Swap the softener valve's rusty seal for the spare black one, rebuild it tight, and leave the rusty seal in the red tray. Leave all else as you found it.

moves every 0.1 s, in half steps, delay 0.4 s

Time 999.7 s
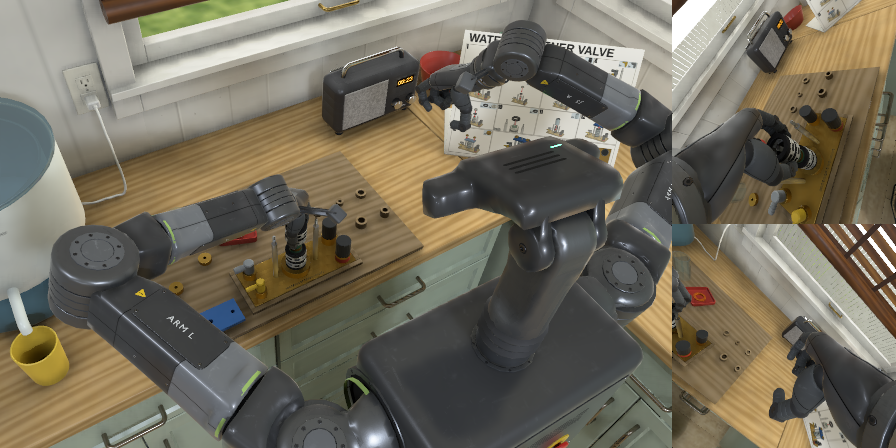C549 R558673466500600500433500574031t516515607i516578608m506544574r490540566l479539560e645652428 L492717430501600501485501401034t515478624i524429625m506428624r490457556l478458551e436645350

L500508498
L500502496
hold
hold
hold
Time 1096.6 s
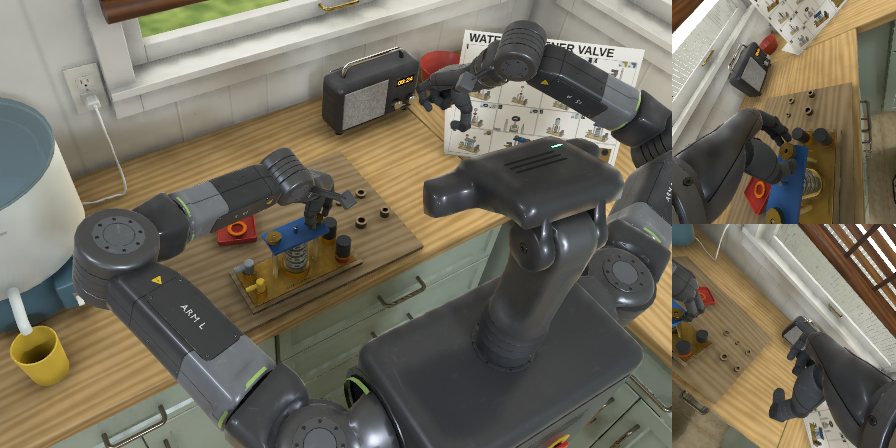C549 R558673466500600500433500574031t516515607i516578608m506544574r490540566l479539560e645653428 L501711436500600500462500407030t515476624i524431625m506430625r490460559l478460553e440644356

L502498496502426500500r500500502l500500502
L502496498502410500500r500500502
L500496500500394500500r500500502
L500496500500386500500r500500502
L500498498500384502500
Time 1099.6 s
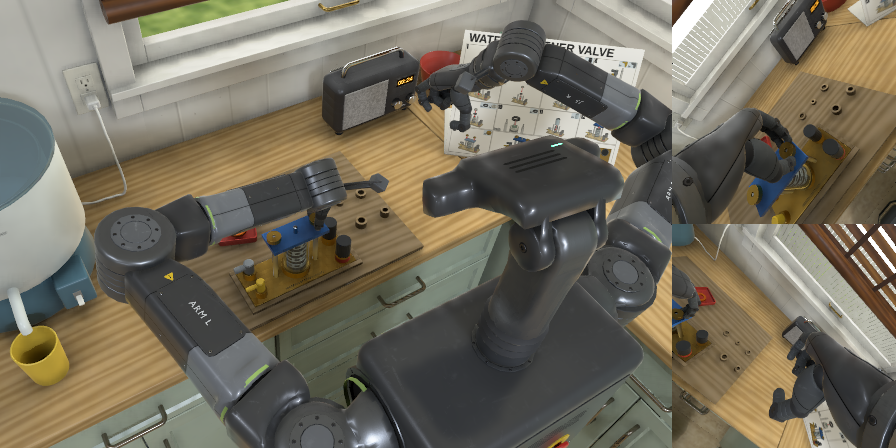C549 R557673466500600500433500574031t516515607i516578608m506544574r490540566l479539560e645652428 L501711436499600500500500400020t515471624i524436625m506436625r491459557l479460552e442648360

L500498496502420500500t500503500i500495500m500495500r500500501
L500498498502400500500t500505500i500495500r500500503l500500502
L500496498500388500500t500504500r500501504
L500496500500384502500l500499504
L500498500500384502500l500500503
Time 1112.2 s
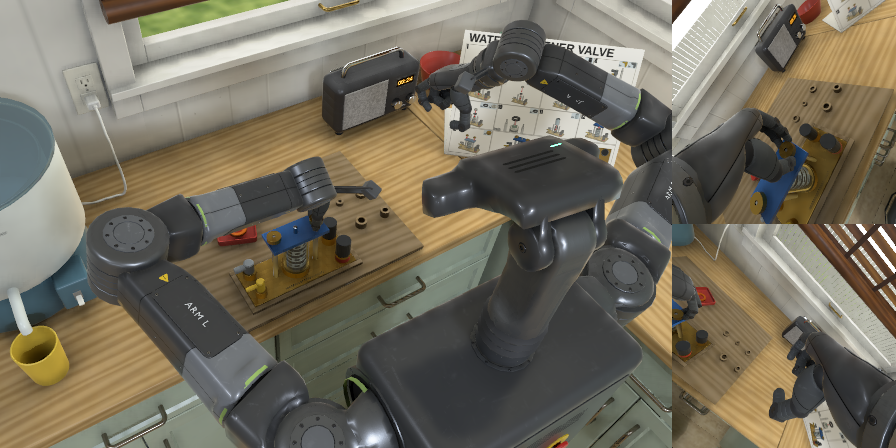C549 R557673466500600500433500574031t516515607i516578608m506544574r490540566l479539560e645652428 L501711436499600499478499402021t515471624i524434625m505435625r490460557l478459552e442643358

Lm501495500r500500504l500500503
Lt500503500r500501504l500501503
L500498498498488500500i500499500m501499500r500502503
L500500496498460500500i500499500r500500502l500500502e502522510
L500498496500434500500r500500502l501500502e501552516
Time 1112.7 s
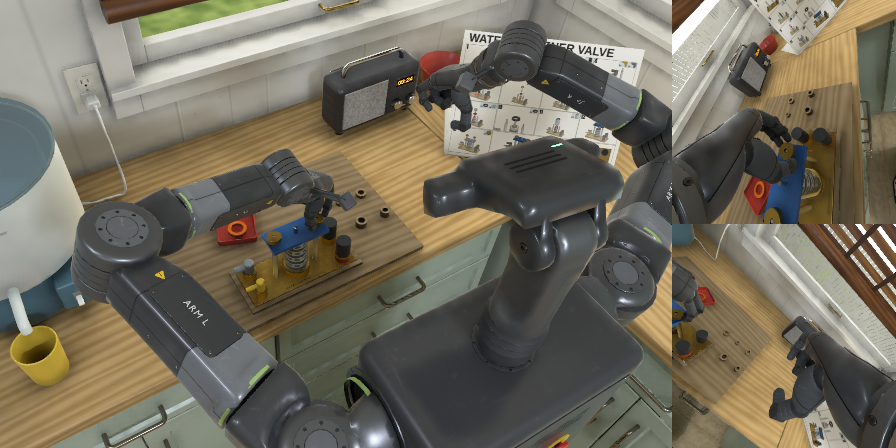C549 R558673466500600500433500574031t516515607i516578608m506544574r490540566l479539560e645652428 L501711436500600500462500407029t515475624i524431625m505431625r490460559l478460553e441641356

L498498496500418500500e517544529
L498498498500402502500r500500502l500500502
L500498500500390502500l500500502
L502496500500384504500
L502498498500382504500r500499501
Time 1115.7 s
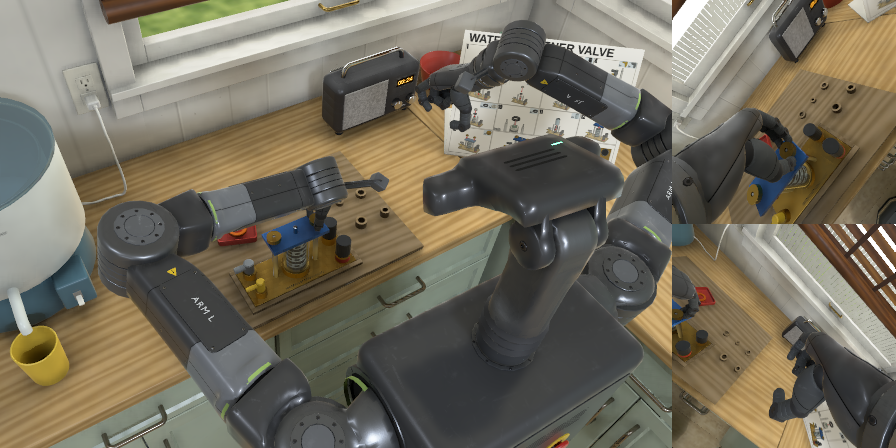C549 R558673466500600500433500574031t516515607i516578608m506544574r490540566l479539560e645652428 L501711436499600499492499400020t515471624i524436625m506436626r491459557l479460552e442647359

L500498498500400500500t500504500i500495500m500493500r500500502l500500502
L500502498500388500500m500495499r500502503l501501502
L500498500500384502500r500501506l501501503
L500498498500382502500l501501503
L500498498500380502500l500500502
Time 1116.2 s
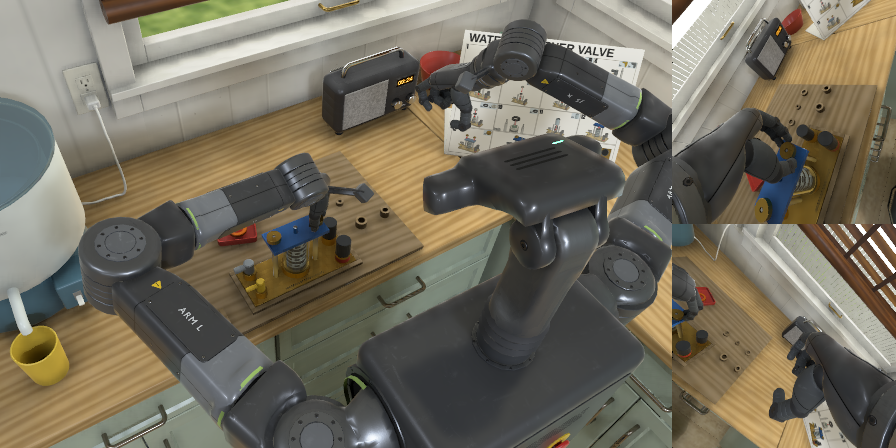C549 R558673466500600500433500574031t516515607i516578608m506544574r490540566l479539560e645652428 L501711436500600499505499400026t515474624i524433625m506433626r491459558l478461553e444649361

L500498496500382504500t500497500i499503500m500502500r499499503l500499503e594506555
L500498496498382504500t500495500i499505500m500504500
L500498496498384502500m500504500
L500496496500382502500t500496500i500505500m500504500e585512533
Re498502500 L498500494498384502500t500496500i500505500m500504500e589486527
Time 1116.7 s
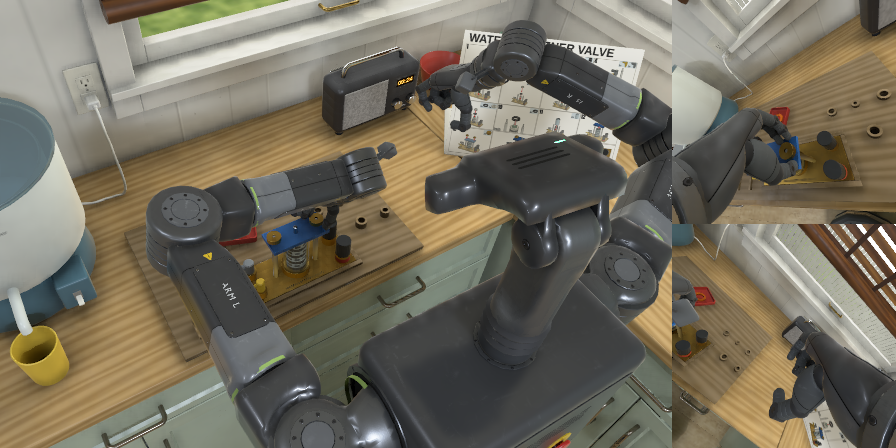C549 R558673466500600500433500574031t516515607i516578608m506544574r490540566l479539560e645652428 L501711436501600500588499453033t515477624i524429625m506429625r491460564l479462557e464650377

L498498496498386502500t500501500m500504500e593474519
L500496496500400502500t500496499i500502500m500501500e583484515
L500496496502478500500t502486496i499505498m500504498r500500498l500500498e524488505
L500498496500562498500t503477493i498509497m500508497r500500497e464494493
L500498494500608498500t503476492i498512496m500510496l501500497e425506484
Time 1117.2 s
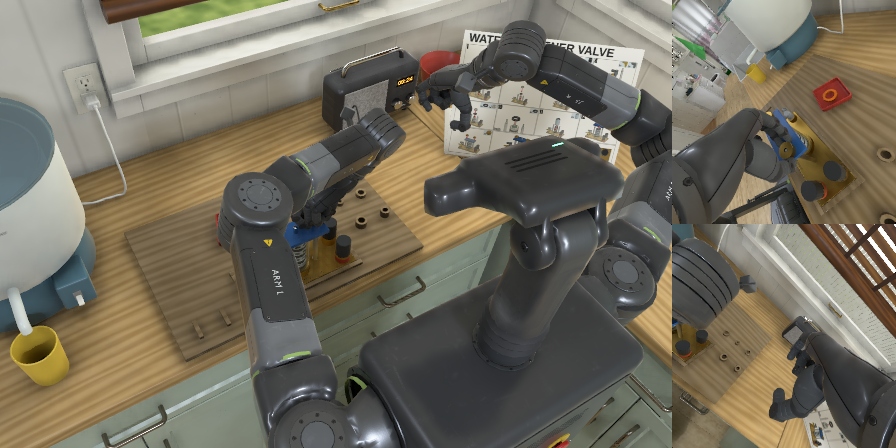C549 R558673466500600500433500574031t516515607i516578608m506544574r490540566l479539560e645652428 L501711436500600498585501553023t515473625i524436626m506435625r490460566l479461559e486650385

L498496496500616498500i498513496m500510496r500500497e419514481
L498496496500616498500t500477492r500500497l501499498e417514475
L498496498500616498500l500500498
L500496498500616498500r500500497l500500498e419484461
L500496496500614500500l500500498e414492453
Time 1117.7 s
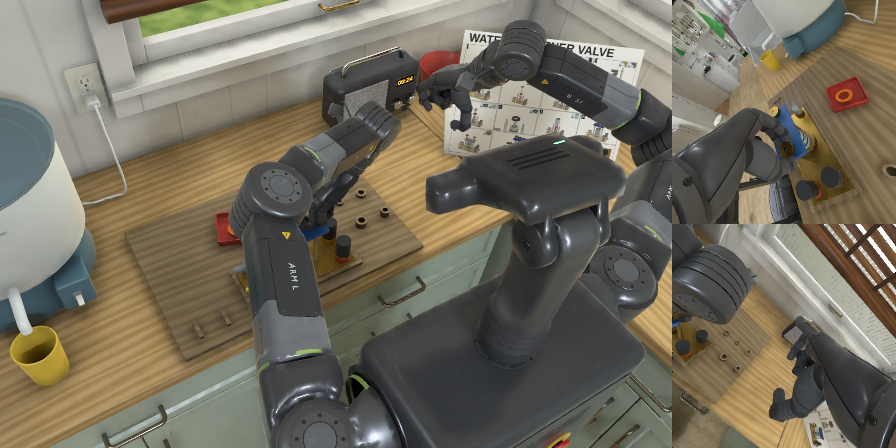C549 R558673466500600500433500574031t516515607i516578608m506544574r490540566l479539560e645652428 L501711436500600499594501533019t517470624i524436625m506436625r490460564l479461557e478650382

L498496496502614498500
L498496496500614498500r500499497l500499498
L498496496500616498500
L498498496500616498500t500482494i499509497m500507497
L498498496500604498500t500494498i500503499m500502499r500501501l500500501
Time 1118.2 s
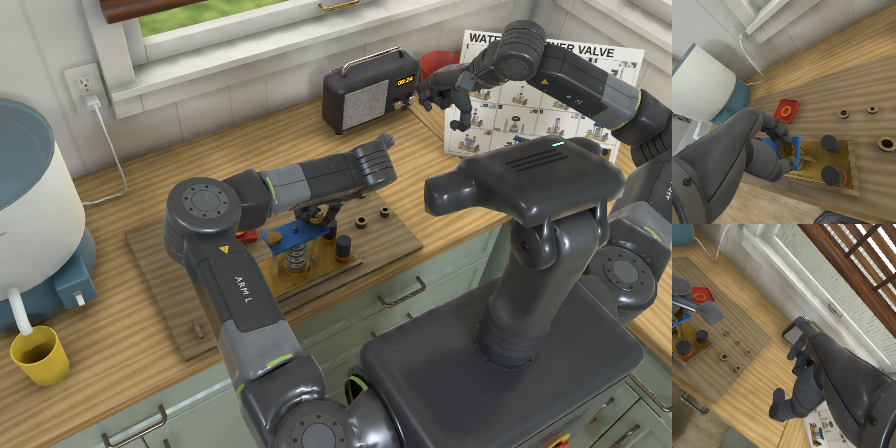C549 R558673466500600500433500574031t516515607i516578608m506544574r490540566l479539560e645652428 L501711436499600498577500436019t516471624i524436625m506436625r490460560l479460554e456648371

L500498496500594496500t500501500i500499500m500499500e465500461
L500496498500560496500t500502500
Re500500500 L500496498500494498500t500502500i499499500m500499500r500500501e498516500
Re500498500 L500498498500438500500t500502500i500498500m500498500e515520520
L500500498502406500500t500505500i500495500m500495500r500500502l500501501
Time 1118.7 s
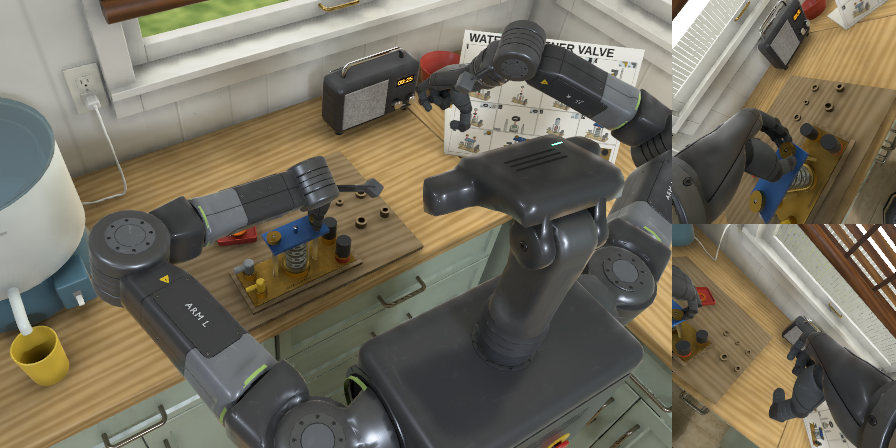C549 R558673466500600500433500574031t516515607i516578608m506544574r490540566l479539560e645652428 L501711436498600499488498401020t517471624i524435626m506435625r490460558l478459553e440649358

L500498498502392500500t499504500i500495499m500495500l501502503
L500498500500384502500r500500502
L500498500500384502500t499501500i500498500m500499500r500500502l501501503
L500498498500384502500i500500501r500500502
Re500498500 L500498496500384502500r500500502l500500502e594500557
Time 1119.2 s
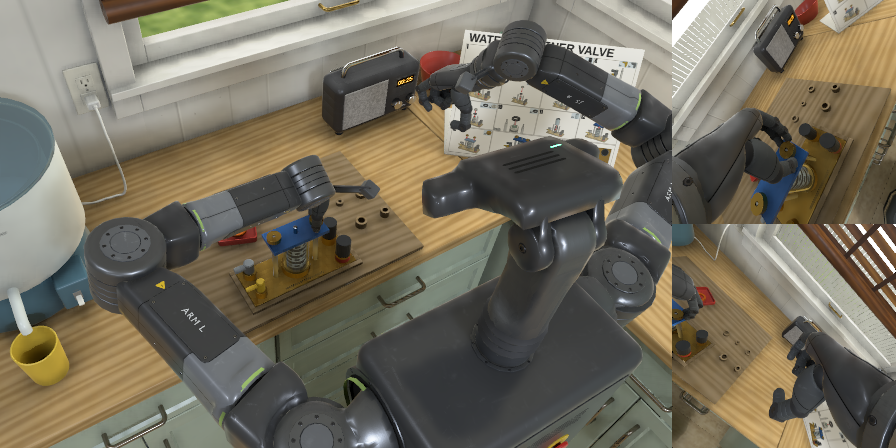C549 R558673466500600500433500574031t516515607i516578608m506544574r490540566l479539560e645652428 L501711436500600499519499402029t517475624i524431626m506431625r490460560l478460554e446651363

L500498496498384502500i500501500r500500502e594496549
L498498498498384502500r500500502l500500502
L498498498498384502500r500500502e585520535
Re500502500 L500498496500384502500i500502500r500500502e589500529
Re502502500 L500500496500386502500t499496500i500505500m500504500e591480521
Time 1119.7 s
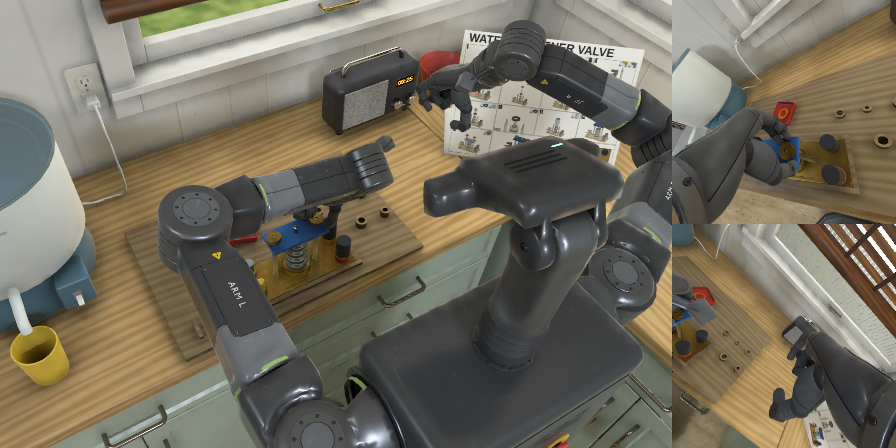C549 R558673466500600500433500574031t516515607i516578608m506544574r490540566l479539560e645652428 L501711436500600500594499466033t516477624i524429626m506429625r490460563l479461558e467650378

L498498494500386502500i500505500m500503501e591480519
L498496498502418502500t500496500i500505500m500504500e566494510
L500496498502462500500t500496500i500504500m500505500
Lt500496500m500505500
Lt500501500i500502500m500501500
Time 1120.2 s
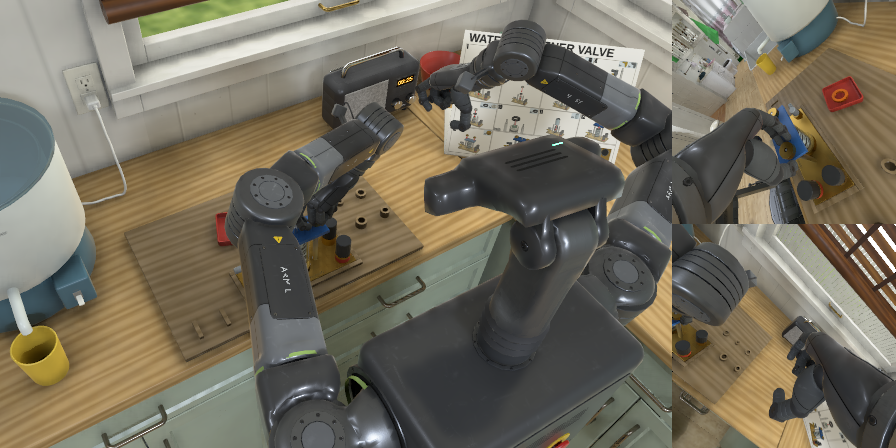C549 R558673466500600500433500574031t516515607i516578608m506544574r490540566l479539560e645652428 L501711436499600499576501565029t515476624i524432625m506431625r490460566l479462559e489650385

Lt501491497i499505498m500503498r500499499l500499499
L500498498500518500500t502483495i498508497m500506497r500500497l501500497
L502498498502540498500t502480494i498510497m500508497l501499497e474496495
L500496496502554498500m500508497r500500497e458502493
L500496496502558498500i498512497m500509497r500500497l501499497e456506491
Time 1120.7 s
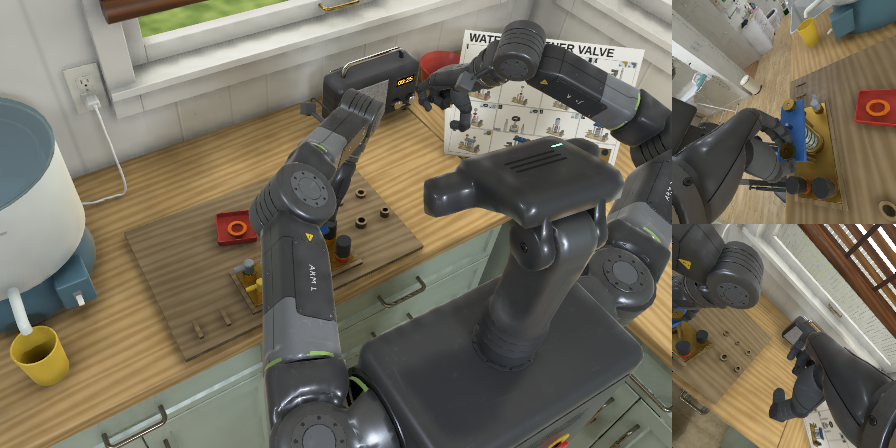C549 R558673466500600500433500574031t516515607i516578608m506544574r490540566l479539560e645652428 L501711436500600499556501583023t515473624i524436626m506435625r490460566l479461559e492650385

L500496498502558500500t500483495i498511497r500500497e464506493
L500496498502558500500r500500497l500500498e462506491
L500496498500558500500t500482494r500500497l500500498e466502491
L500496498500558500500l500500498e464502489
L500496498500558500500r500499498e459502485
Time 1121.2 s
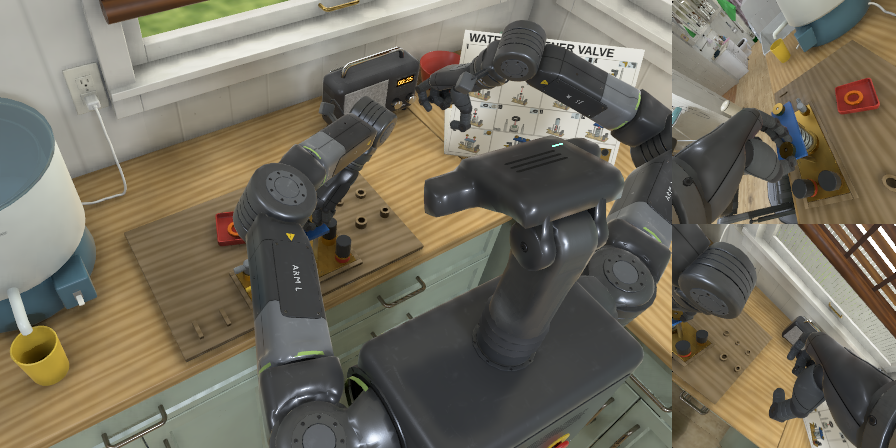C549 R558673466500600500433500574031t516515607i516578608m506544574r490540566l479539560e645653428 L501711436500600500584500555020t516471624i524436626m506436625r490460562l479460555e483650384

L500496496502558500500t501480494i499512496m499509496l500499499
L500496496502558500500t501483494i499511496r499499498l500499499e457502483
L500496498500556500500r499499499
L500496498500556500500i498510497m500508497l500499499
L500496496500556500500
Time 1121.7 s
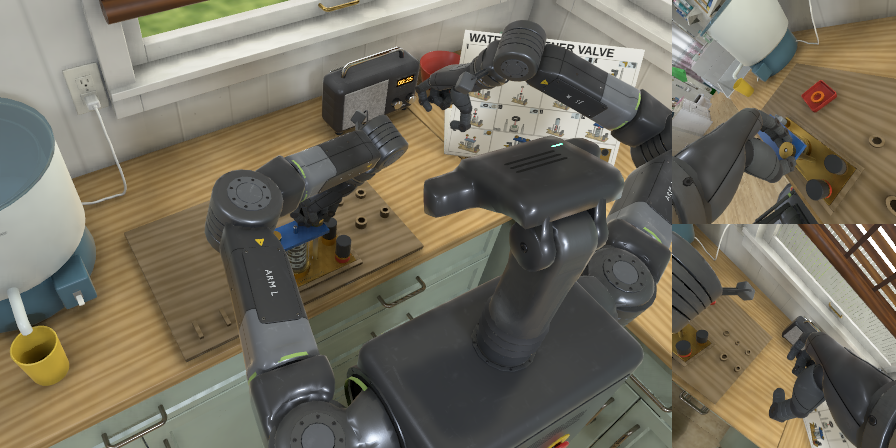C549 R558673466500600500433500574031t516515607i516578608m506544574r490540566l479539560e645653428 L501711436500600500600500505020t515471624i524436626m506436625r491460558l479460552e472650380

L500496496500558500500r500499499
L498496498500558498500e457500475
L498496498502558498500
L498496498502558498500
L500496498500556500500t499482495r500499499
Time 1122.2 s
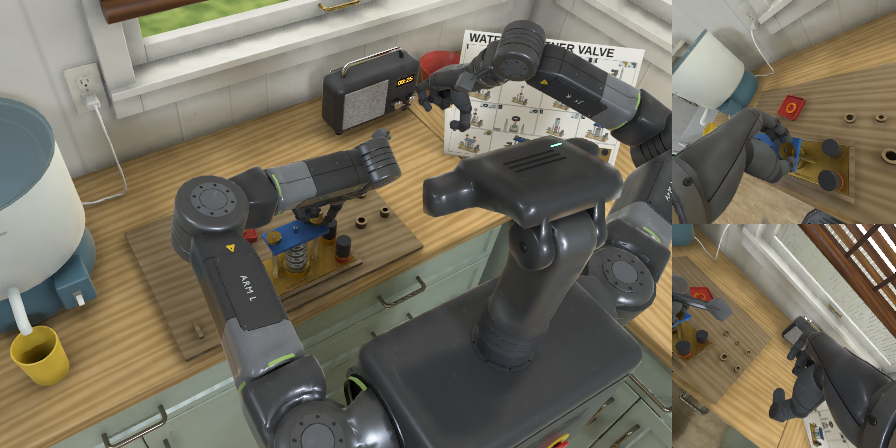C549 R558673466500600500433500574031t516515607i516578608m506544574r490540566l479539560e645652428 L501711436500600500589500455019t516471624i524437625m505436625r490459557l478458551e462648375

L500496498500556500500t499480494i498510497
L500496498500558500500t499477492i498512496m500509496
L500496498502558500500t499474490i498513495m500510495
L498496498502558498500
L498496498500558498500t498474490
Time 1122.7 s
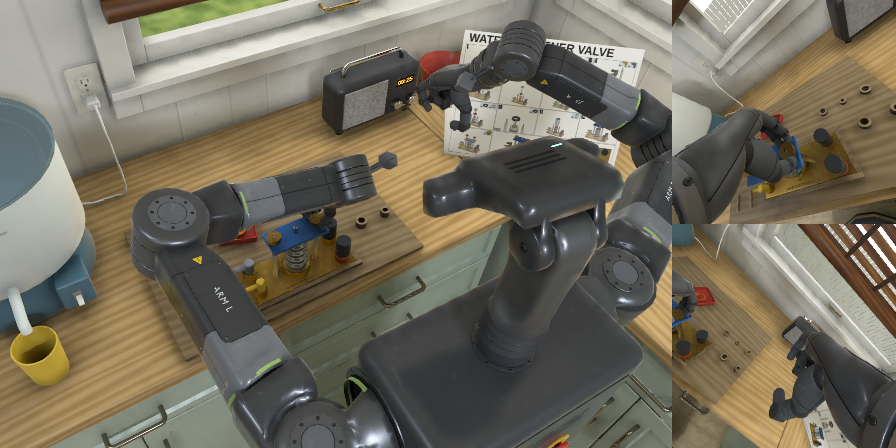C549 R558673466500600500433500574031t516515607i516578608m506544574r490540566l479539560e645652428 L501711436500600500555500416019t517471624i524437625m505437625r490458556l478458551e451648367

L500496498500548500500
L500496498502532500500
L500496498502524500500t495475490m501509496
L500498498500496500500
hold
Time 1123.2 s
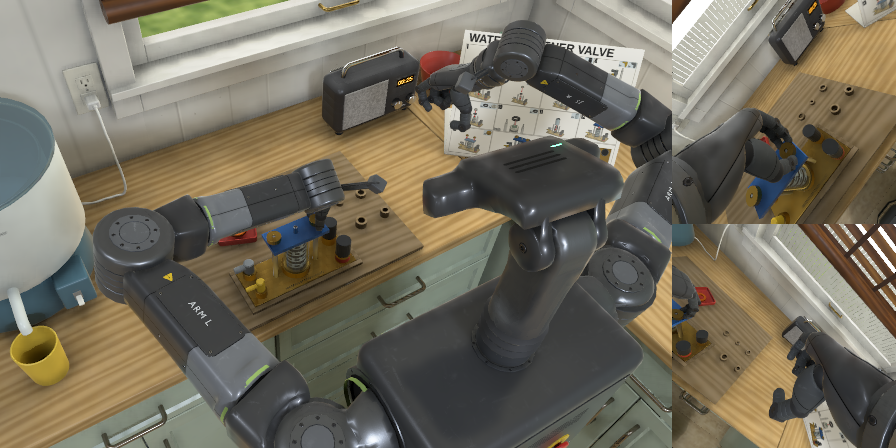C549 R558673466500600500433500574031t516515607i516578608m506544574r490540566l479539560e645652428 L501711436500600500507500400018t519470624i524437625m505438624r490457556l478458551e442649360

L502498498500494500500t493475490
hold
hold
Lt495480493i499510497m500507497
Lt498493498i500503499m500502499
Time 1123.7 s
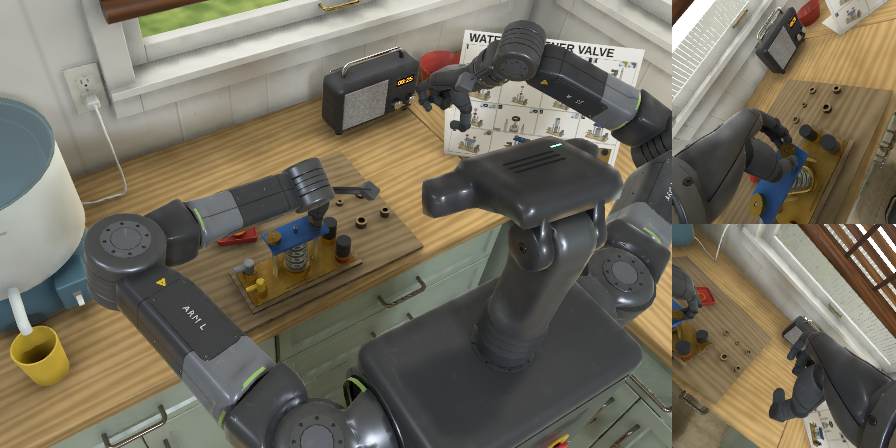C549 R558673466500600500433500574031t516515607i516578608m506544574r490540566l479539560e645652428 L501711436500600500501500400018t518471624i524437625m505438624r490457556l478458551e442649359

Lt500501500i500499500m500499500
Lt500501500
L500498496t500501500i500498500m500498500
L498498496t500501500i500497500m500498500
Lt499504500i500495500m500495500r500501501l500501501
Lt498505500i500495500m501494500r500501502
Lt498503500m501496500r500501505l500502505
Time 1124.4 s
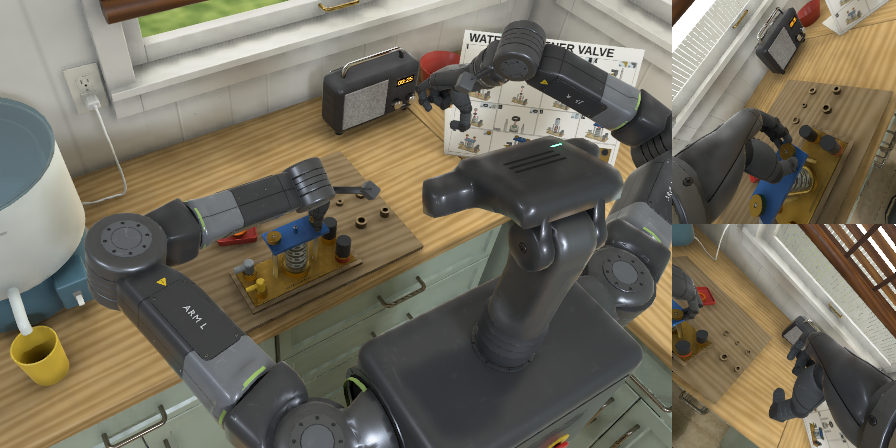C549 R558673466500600500433500574031t516515607i516578608m506544574r490540566l479539560e645652428 L501711436500600500500500400023t518474624i524436625m505435624r490457556l478458551e442649359

Lt498501500m501498500r500501504l500501504
L500494496t499503500i500496500m500497501r500501507l501502504
L500476496t499504500i500495500m500495501l501501504
L496454494t499503500i500496500m500496500r500501505l501500504
L483434483500498500500t500507500i500493500m500493500r500500502
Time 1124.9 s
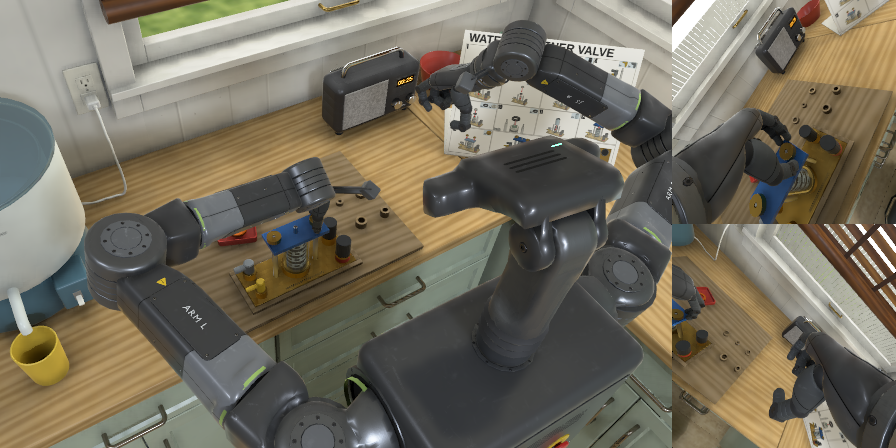C549 R558673466500600500433500574031t516515607i516578608m506544574r490540566l479539560e645652428 L501711436500600500500500400033t516478624i524430625m506429624r490459559l478460554e442649359

L469430467500496500500t500511500i500489500m500489500r500500501
L450442446500494500500
L432458428500492500500
L423468421500490500500
L421472421500490500500
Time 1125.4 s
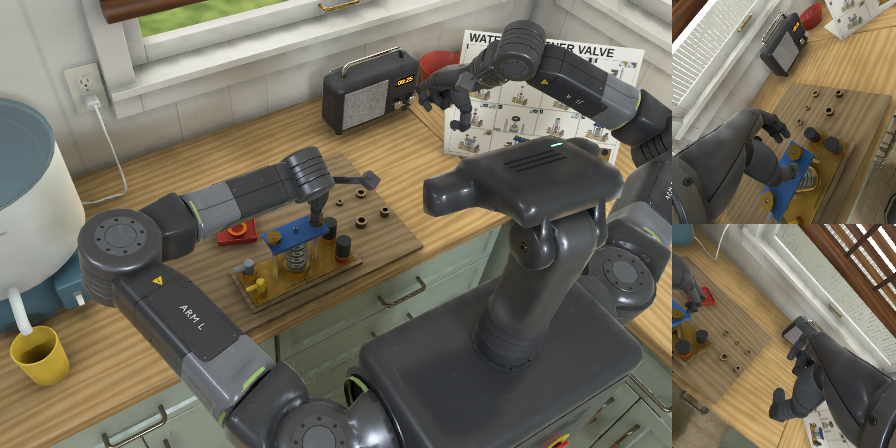C549 R558673466500600500433500574031t516515607i516578608m506544574r490540566l479539560e645652428 L498700433500600500502500400050t515485624i524421625m506421625r490460566l479461559e439643355

L423472421498490500500
L425472420498490500500e467494397
L423470421498490500500
L423472421498490500500
L430474426498492500500
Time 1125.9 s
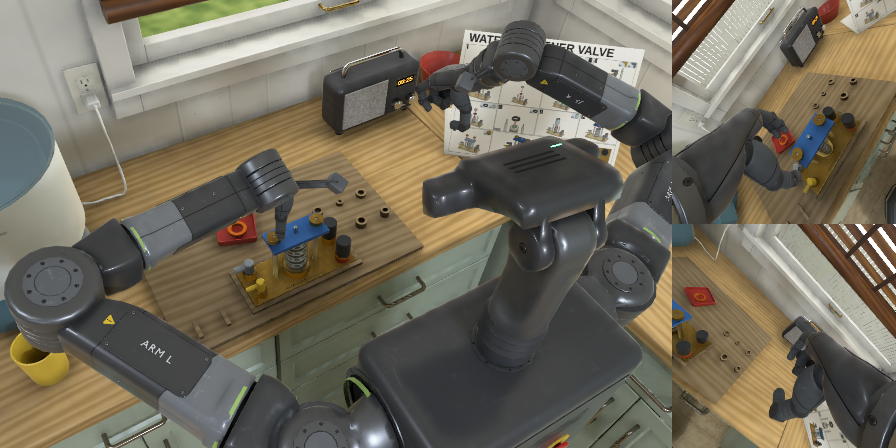C549 R557673465500600500433500574031t516515607i516578608m506544574r490540566l479539560e645652428 L481692416500600501509501400062t515492624i524415625m506415625r490460566l479461559e427640331

L440476436500492500500
L454482453500494500500
L469486469500496500500
L483492485498498500500
hold
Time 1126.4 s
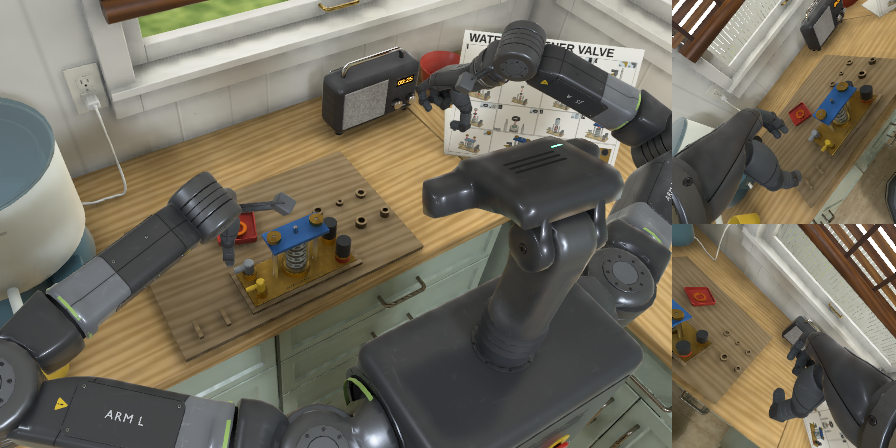C549 R558673465500600500433500574031t516515607i516578608m506544574r490540566l479539560e645652428 L462685396500600501517500402062t515492624i524415625m506415625r490460566l479461559e422643304

L500500500
hold
hold
hold
hold
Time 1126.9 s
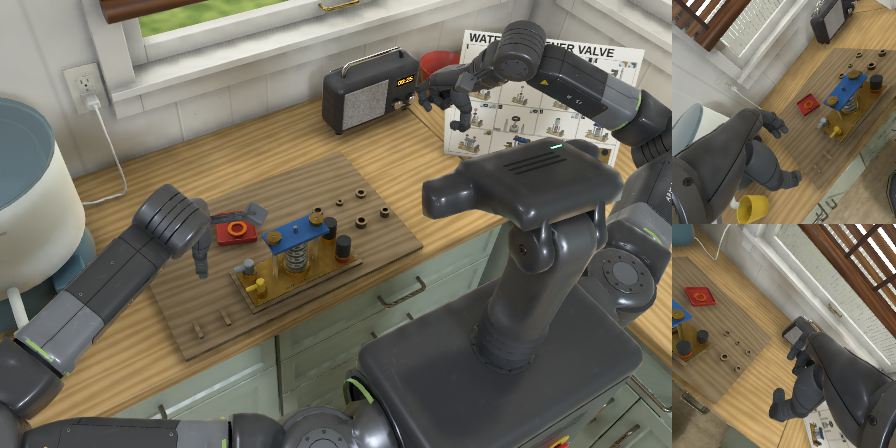C549 R558673465500600500433500574031t516515607i516578608m506544574r490540566l479539560e645652428 L456682391500600500520500402062t515492624i524415625m506415625r490460566l479461559e422644298

L500498498
hold
hold
hold
hold
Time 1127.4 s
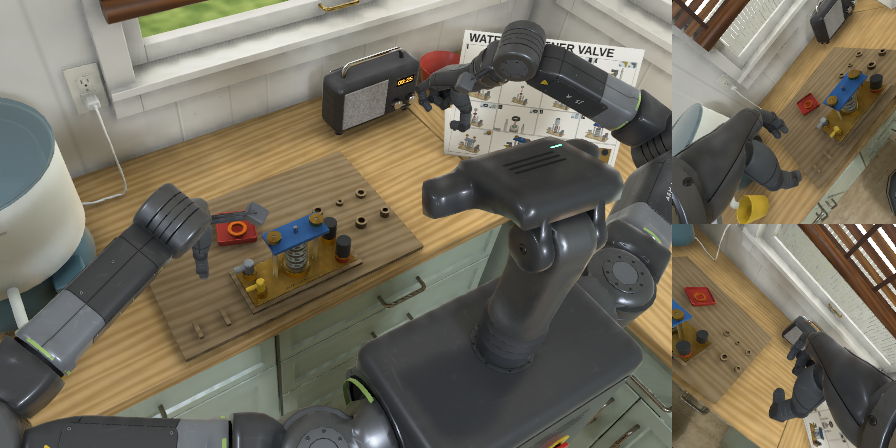C549 R558673465500600500433500574031t516515607i516578608m506544574r490540566l479539560e645652428 L457683391500600500520500402062t515492624i524415625m506415625r490460566l479461559e422644299

hold
hold
hold
hold
hold
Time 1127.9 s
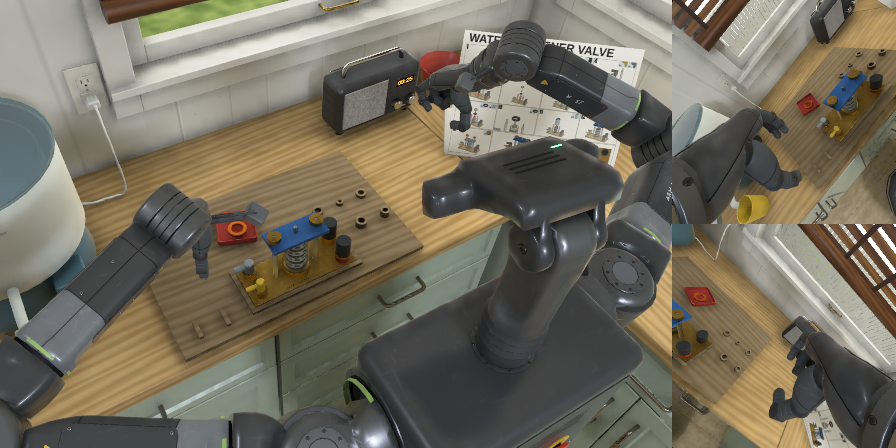C549 R558673465500600500433500574031t516515607i516578608m506544574r490540566l479539560e645652428 L457683391500600500520500402062t515492624i524415625m506415625r490460566l479461559e422644299

done
